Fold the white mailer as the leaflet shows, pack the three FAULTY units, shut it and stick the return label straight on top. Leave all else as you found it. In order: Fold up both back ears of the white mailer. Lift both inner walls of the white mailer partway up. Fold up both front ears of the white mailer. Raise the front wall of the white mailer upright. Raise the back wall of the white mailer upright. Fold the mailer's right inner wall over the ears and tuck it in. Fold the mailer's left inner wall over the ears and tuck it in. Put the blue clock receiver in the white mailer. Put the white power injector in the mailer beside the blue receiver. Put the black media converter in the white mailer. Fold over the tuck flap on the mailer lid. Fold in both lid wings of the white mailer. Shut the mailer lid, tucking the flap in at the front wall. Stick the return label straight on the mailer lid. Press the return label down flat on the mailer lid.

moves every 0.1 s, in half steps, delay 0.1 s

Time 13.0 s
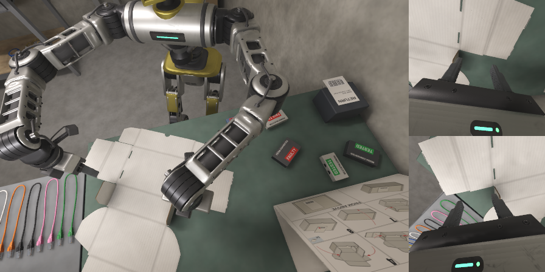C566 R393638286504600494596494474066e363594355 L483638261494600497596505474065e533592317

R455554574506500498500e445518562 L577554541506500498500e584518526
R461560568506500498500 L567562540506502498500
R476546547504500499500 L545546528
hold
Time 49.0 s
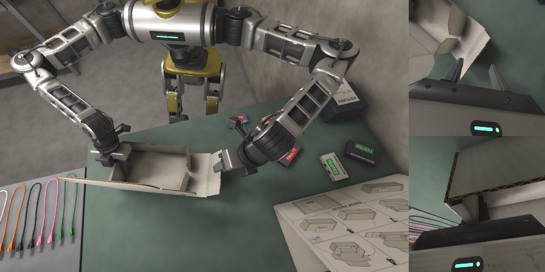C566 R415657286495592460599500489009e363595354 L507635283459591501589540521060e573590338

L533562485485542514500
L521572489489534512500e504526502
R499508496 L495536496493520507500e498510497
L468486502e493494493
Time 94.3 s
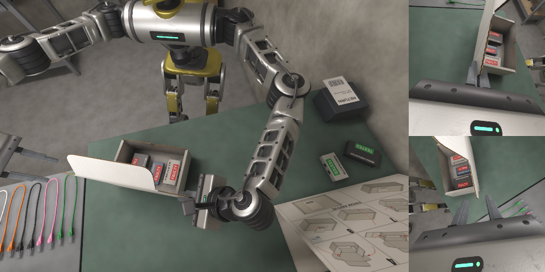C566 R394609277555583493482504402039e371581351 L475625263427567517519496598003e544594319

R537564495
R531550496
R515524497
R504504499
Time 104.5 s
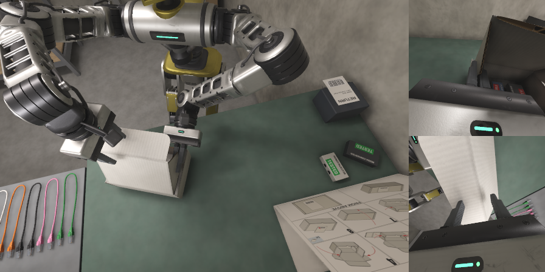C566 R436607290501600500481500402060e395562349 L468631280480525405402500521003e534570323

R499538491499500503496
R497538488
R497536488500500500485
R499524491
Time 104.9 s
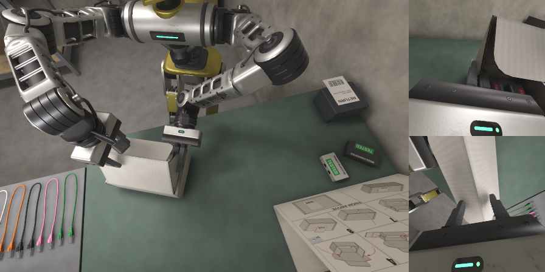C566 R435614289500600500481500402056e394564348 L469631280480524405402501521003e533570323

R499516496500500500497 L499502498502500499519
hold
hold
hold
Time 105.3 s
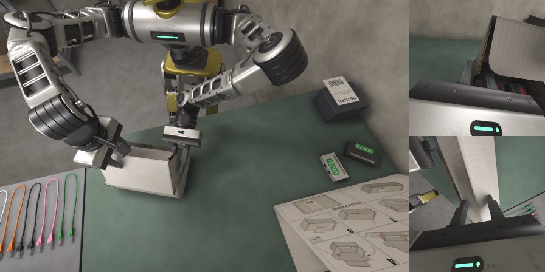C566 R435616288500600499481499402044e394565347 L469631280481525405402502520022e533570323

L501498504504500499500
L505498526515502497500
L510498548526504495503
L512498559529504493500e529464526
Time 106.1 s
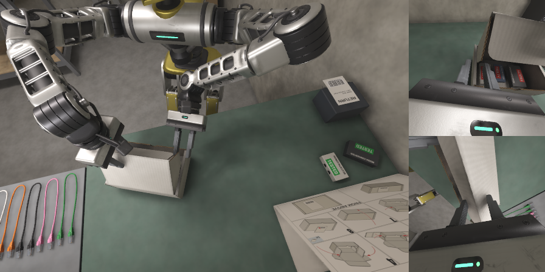C566 R435617289499600495481494402043e392563349 L475629292481548414404508526029e545563330

R503534527462500508500 L590486473507526452500e615542559
R503536522462500508500 L583490474510528453500e599546560
R501536521462500508500 L580492476511530455500e582546559
R502536518465500509500 L580492479512532456500e568548556
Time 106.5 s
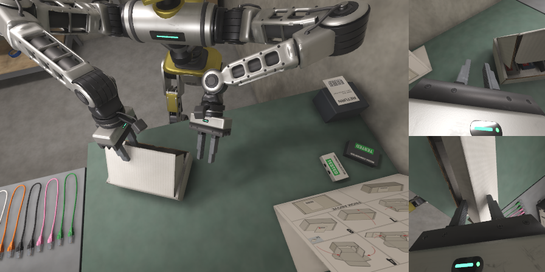C566 R436623294494594467482466408044e385557357 L493627287483560421418536545029e570572342

R501536516465500509500 L582492487509532456500e561554553
R502538513464498507500 L594492501502532458500e563570567
R502534513470498505500 L605494518494532458500
R503518515498500501500 L608496537485532462500
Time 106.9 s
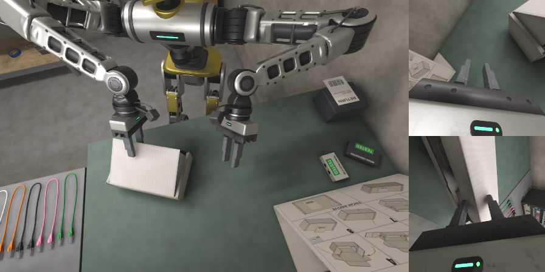C566 R437631298489581442485441420044e387551360 L511625284486569429445554563029e584584355

R505502518524500496503 L608498549481530467500
R506494520536500493500 L612496554479526468500e523634645
R506496520541500493506 L612496554478526466500
R503502519541500493500 L613496555477524465500
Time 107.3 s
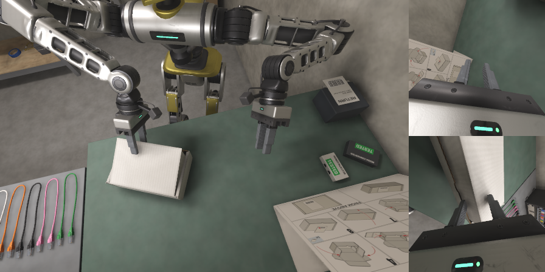C566 R438632301491586450484449415048e386552360 L534624294486563423475573564029e593610382

R503510519538500492508 L612496554477524465500e455592637
R503516519538500492500 L612496554479522464500e445574617
R504520517539500494508 L601498549481520467500e446554593
R503532515539500494500 L562498529489512479500
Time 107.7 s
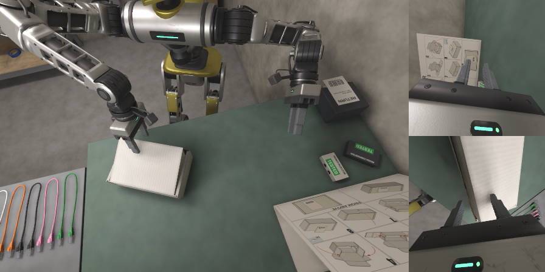C566 R438634305496597476482476405059e383558356 L558623305487553416505585553029e585630411

R503540512536500493500 L521500510
R500530507523500495500
R498502501
R492462498 L500500500
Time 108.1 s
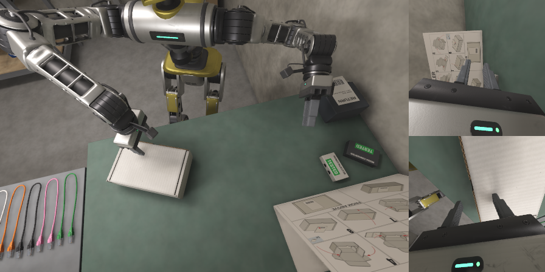C566 R439640308500600500481500402068e384566351 L566623309487550414516587548029e581633418

R480432491498500501500
R452440481
R428462473500500500491
R414476468
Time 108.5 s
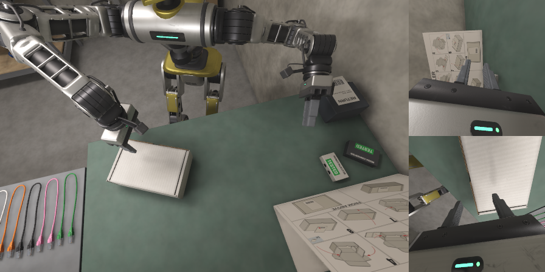C566 R434629306500600499482499402067e381563354 L566623309487550414516586548029e581633417

R414480468500500500481e469502518
R414482468
R414480468501500502480
R413482469
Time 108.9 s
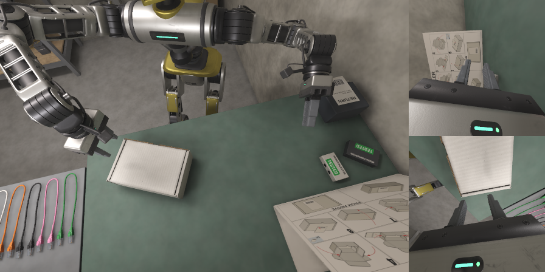C566 R416625299501600500482500402048e374564358 L566623309487550414516586548029e581633417

R422484472
R453490483
R486496493498500501500
hold
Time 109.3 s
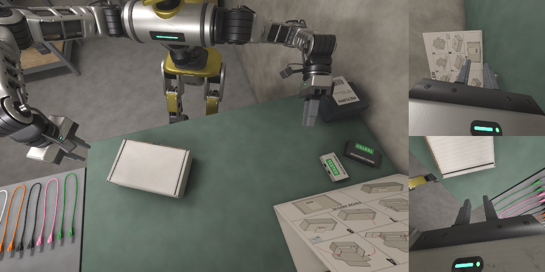C566 R400621293500600500482501402028e370566359 L566622309487550414516586548029e581633417

hold
hold
hold
R501500502
hold
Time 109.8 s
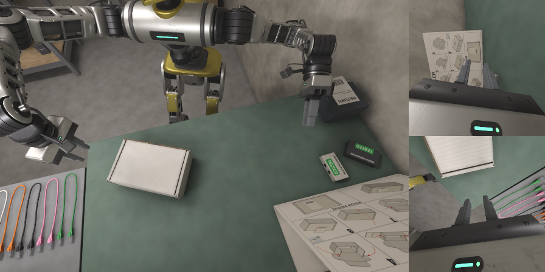C566 R400621293500600500482500402028e370566359 L566623309487550414516586548029e581633417

hold
hold
B499500504
B499500515
B500500530
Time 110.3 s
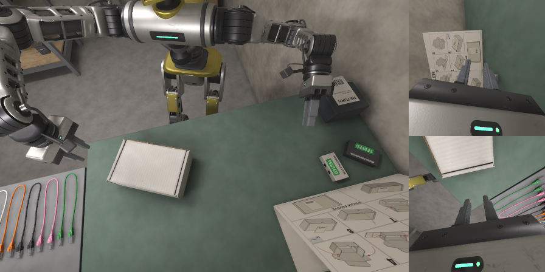C566 R401621293500600500482500402028e370566359 L566623310487550414516586548029e581633418

R503500498 L503500501 B501500544
B500500556
R503500501 L501500502 B500500565
L502500503 B500500571
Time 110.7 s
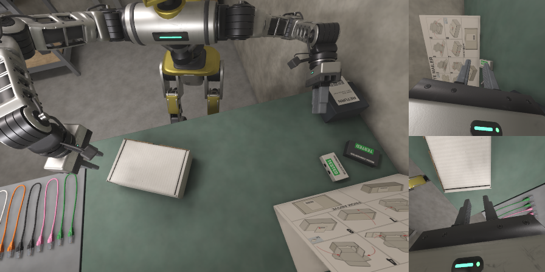C566 R416621286500600500494500400028e378566347 L578622322498550413510586549029e579633431

R502500499 B500500573
B500500573
B500500569
B500500563
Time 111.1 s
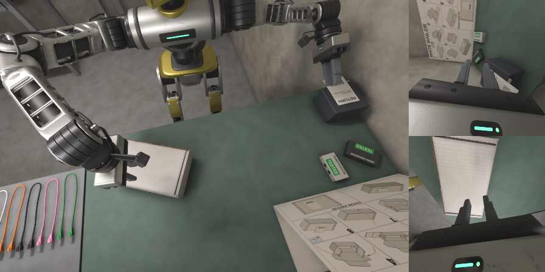C566 R445621278500600500515500401028e394566329 L595622348516550415499586550029e573633455

L499500498 B500500553
R498500501 B500500541
B500500526
R497500499 L499500498 B500500511
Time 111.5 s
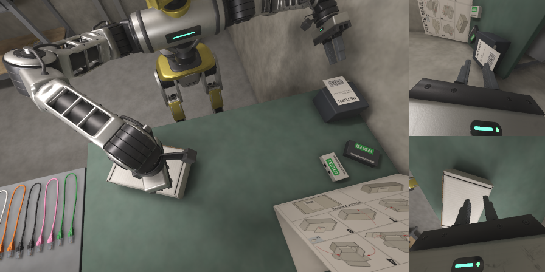C566 R467621276500600500531500405028e408566318 L604623370530550418491586549029e564633471

R497500499 L498500497
R497500499
hold
hold
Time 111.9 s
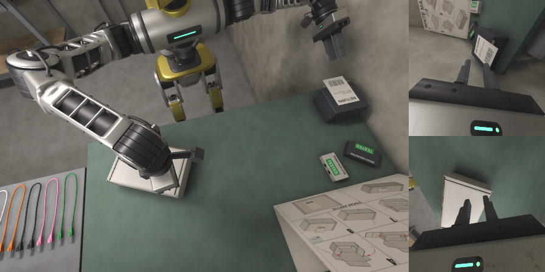C566 R469621276500600500533500406028e410566317 L604622372531550419490586549029e563633473

L501522502
L504544502
L506554501
L508550497
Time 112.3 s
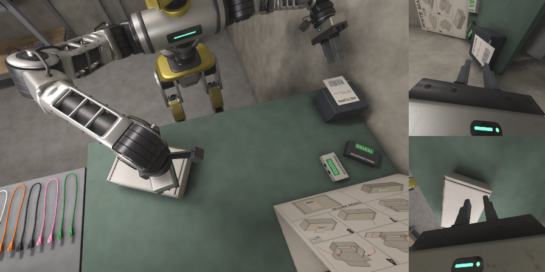C566 R469621276500600500533500406028e410566317 L605627372531550419490587549029e561634474

L511544483e502486506
L514536470e524468504
L515530461e537466495
L515526461e537480488
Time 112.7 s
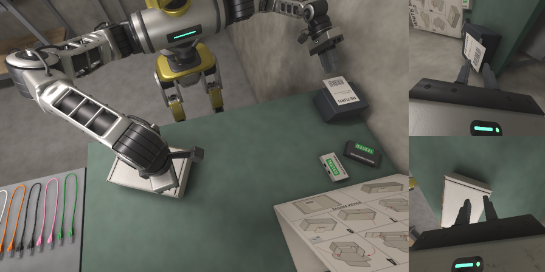C566 R469621276500600500533500406028e410566317 L607636369531550419490587549029e561631476

L510510475
L504496488500498500486
L499486496
L501488497
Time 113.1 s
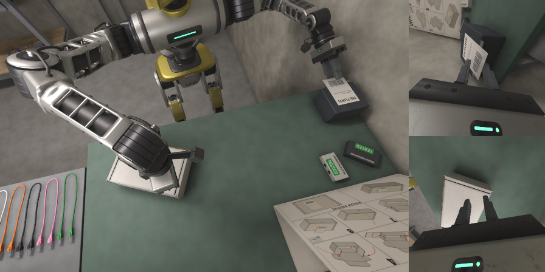C566 R469621276500600500533500406028e410566317 L609639363532550419490586549027e567629473

hold
L500498500
hold
L500500500500500500486
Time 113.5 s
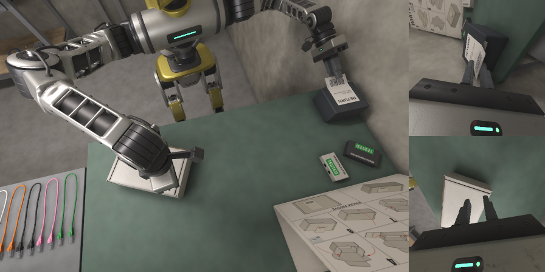C566 R469621276500600500533500406028e410566317 L609638363532550419489586549015e568628473

hold
hold
hold
hold
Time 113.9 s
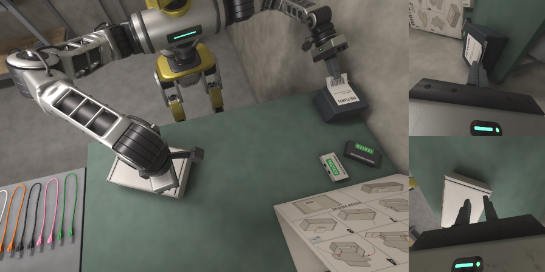C566 R469621276500600500533500406028e410566317 L609638363532550419489586549000e568628473

hold
L499490498
L499474498
L501460497
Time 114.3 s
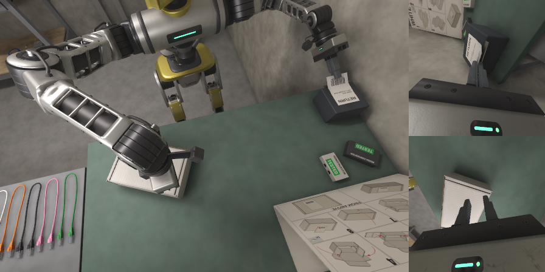C566 R469621276500600500533500406028e410566317 L609636363532550419489586549000e568628473

L501458494
L502458496e516496487
L501458502
L498458511
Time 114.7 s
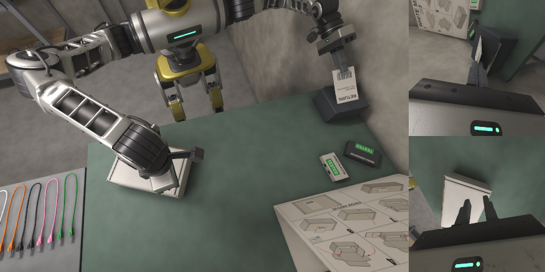C566 R469621276500600500533500406028e410566317 L609627362532550419489586549000e571626471

L494462516
L498456511
L502442499e525490484
L503448493
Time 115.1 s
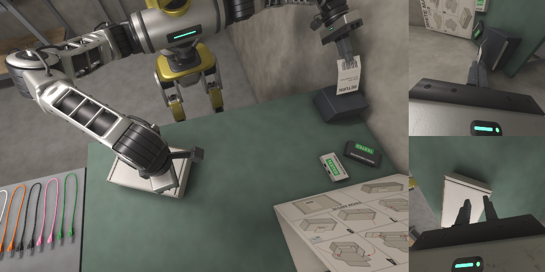C566 R469621276500600500533500406028e410566317 L609618364532550419489586549000e572624470

L499474496
L500494500
hold
hold
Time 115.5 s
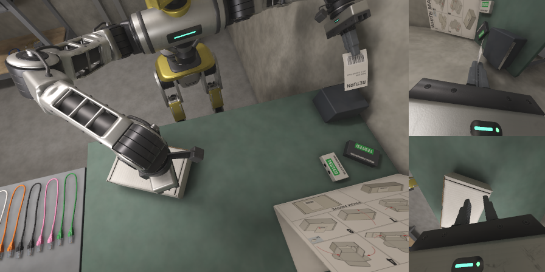C566 R469621276500600500533500406028e410566317 L609612364532550419489586549000e576623468

hold
B500500499
B500500492
B500500480
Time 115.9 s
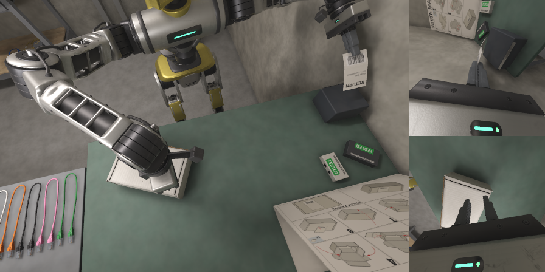C566 R469621276500600500533500406028e410566317 L609612363532550419490586549000e576623468

R497500499 L498500497 B500500465
L498500497500502500500 B500500452
R497500499 B500500441
L499500498 B500500432
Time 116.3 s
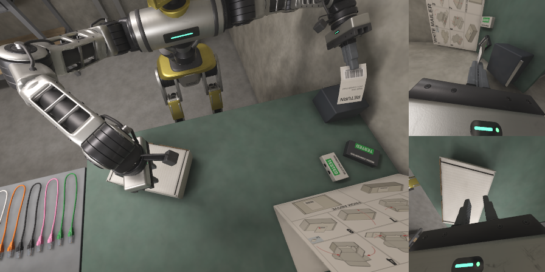C566 R453621277500600500522500402028e401566323 L602613347522550416495586550000e581623457

R498500501 B500500427
B500500425
B500500427
B500500431
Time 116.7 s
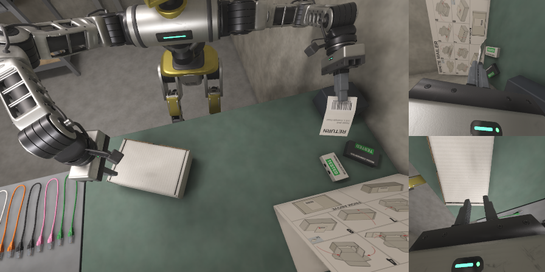C566 R424621283500600500500500400028e383566340 L585613319503550413507586550000e588622432

B500500438
B500500447
B500500460
R502500499 L503500501 B500500474
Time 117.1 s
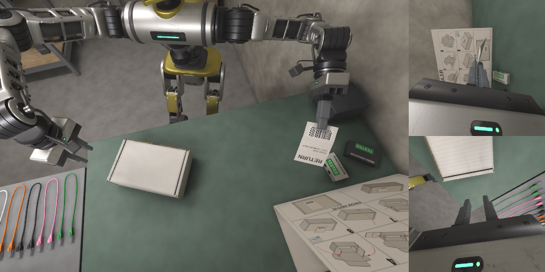C566 R402621293500600500483500402028e371566357 L566613300488550414515586548000e589622409

L504500502 B500500489
R503500498 L504500502
hold
hold
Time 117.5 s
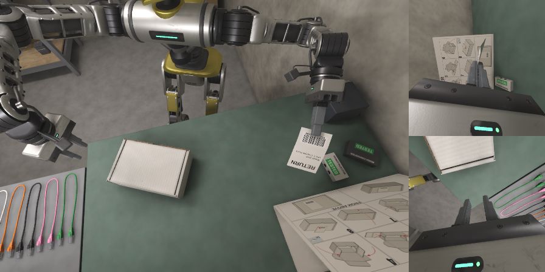C566 R398621295500600500480500402028e369566361 L563612298485550415517586547000e589623404

hold
L460492476
L421486451500498500500
L400482441
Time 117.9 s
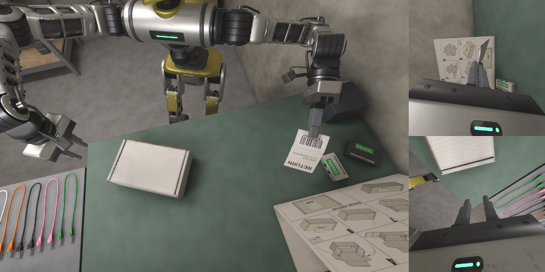C566 R398621295500600500480500402028e369566361 L558611294485550414516587547000e590621402

L402482445500498500500
L399486456500496500500
L394490466
L390494478498498501500
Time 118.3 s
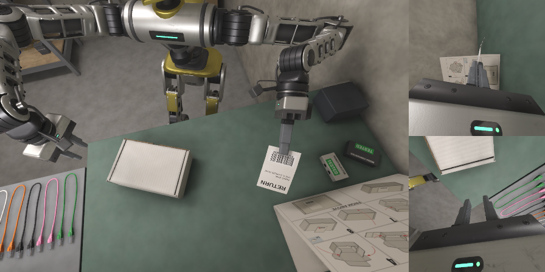C566 R398621295500600500480500402028e369566361 L537608284487550414516586548000e593606380

L390498488498496501500
L388500497e457430397
L386500498500498500500
L387502502500496500500
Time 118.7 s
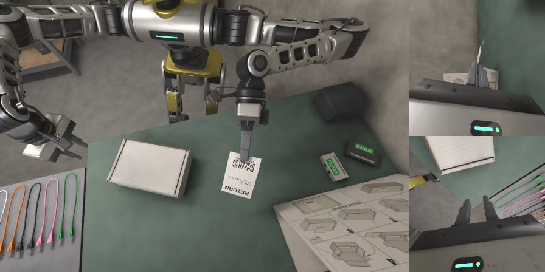C566 R398621295500600500480500402028e369566361 L513608281489549414515587548000e587592358

L387506507501496502500
L388506511e400444412
L388506516500498500500e389448422
L389506517500496500500e380458430
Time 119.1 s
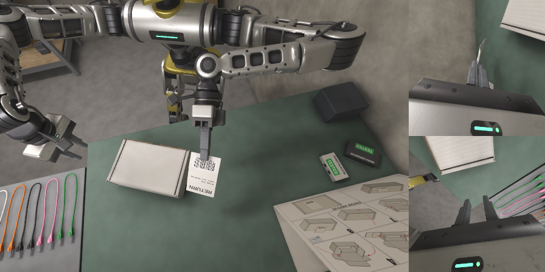C566 R398621295500600500480500402028e369566361 L489609283491550414513587548000e569579337

L388510518e375470441
L389510520500498500500e374478453
L389510524500498500500e372484464
L389510524500498500500
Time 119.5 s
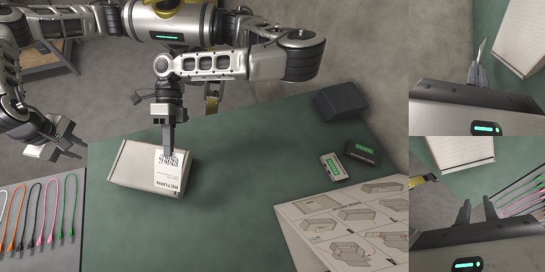C566 R398621295500600500480500402028e369566361 L465611287494550413512586549000e542571324

L392512525500498500500
L404530525500498500500
L422542520
L454532511
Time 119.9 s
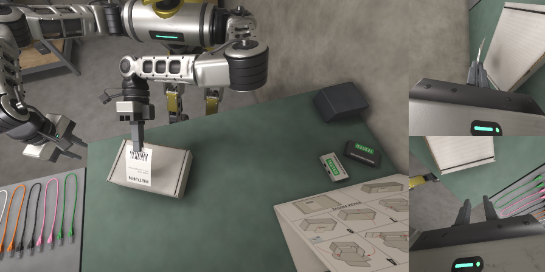C566 R398621295500600500480500402028e369566361 L443616292496550413511586549000e516571320

L485510503498500501500
L500500500
hold
L500502500
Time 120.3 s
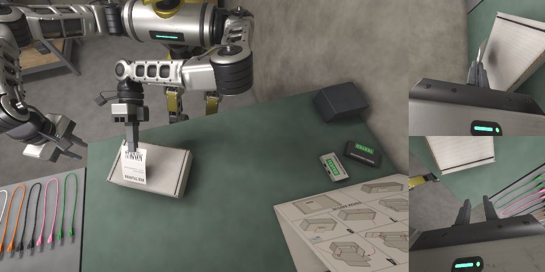C566 R398621295500600500480500402028e369566361 L440618293496549413510587549000e509574320

L497508499
L496516501502498499500
L495520503
R502500499 L499522506
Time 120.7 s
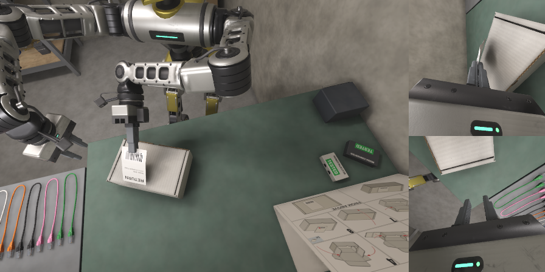C566 R398621295500600500480500402028e369566361 L439621293496550413510586549000e508575320

R517502489 L503524512
R532504479 L505526518
R540506477 L503528519
R540506477 L504530517
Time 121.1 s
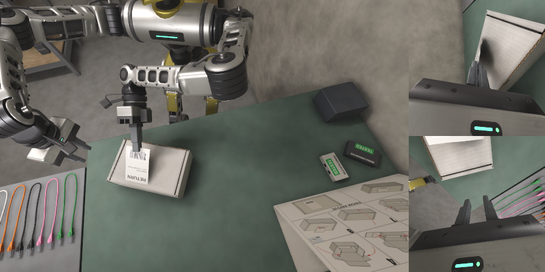C566 R403622292500600500480500402028e372566359 L440626296496550413510586549000e507577319

R537506476 L503532515
R537506476500502500500 L502532511e482502505
R539508475 L502532506e478490510
R542508477 L501530504e483496506
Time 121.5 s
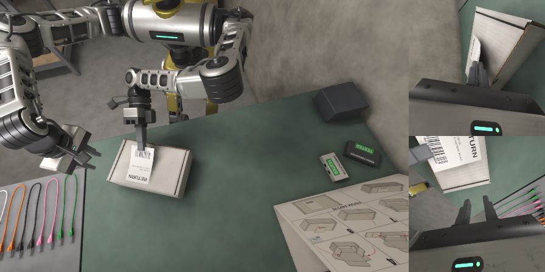C566 R411623287500600500479500402028e379568353 L440633299497550413510586549000e504579319

R558516483 L502520503500500500500
R576526491
R584530498
R583532499
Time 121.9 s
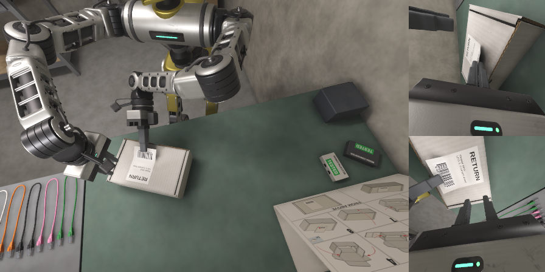C566 R424627284500600500479500402028e388570348 L440636299497549413510587549000e502579319

R567546497
R549558499
R524552501
R507536500e503508498
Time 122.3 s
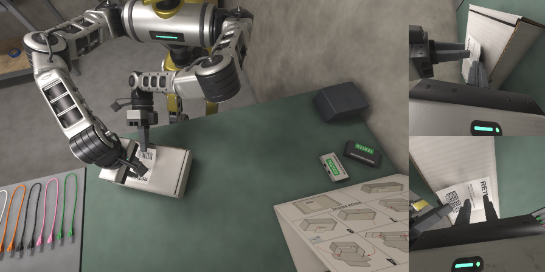C566 R437638284500600500479500402028e397575344 L440636299497550413511586549000e502579319

hold
R498510501 L499498498500500500514
L498492497
L498488494
